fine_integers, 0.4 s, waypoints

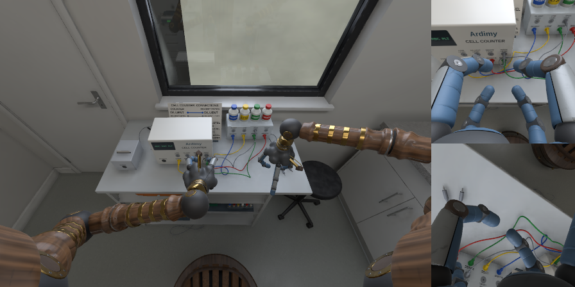R 582 -292 985, 0 0 -100, 23 97 0, 23, tips 0 -21 163, 146 0 157, 0 21 163, -146 0 157. L 529 58 1084, 82 0 -57, 40 -71 58, 56, tips 0 38 179, 38 0 179, 0 -38 179, -38 0 179. Base. Head 0 50. Camera 113 -2 1745, 64 0 -77, 0 -100 0
58162,-29154,98514,-3664,-31172,57,2280,0,-2111,16306,14586,-11,15742,3,2129,16315,-14606,-3,15750,52896,5774,108381,23243,9535,12072,5644,0,3804,17905,3801,-6,17884,11,-3800,17891,-3805,-12,17906,0,0,0,13,8743

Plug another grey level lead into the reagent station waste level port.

56567,-31611,92597,-160,-31366,62,2278,0,-2048,16304,14547,-12,15795,-37,2088,16325,-14623,-4,15783,52935,5776,108356,23239,9541,12070,5664,0,3860,17875,3834,-7,17897,12,-3790,17896,-3795,-10,17911,-7,6,-1,17,8745
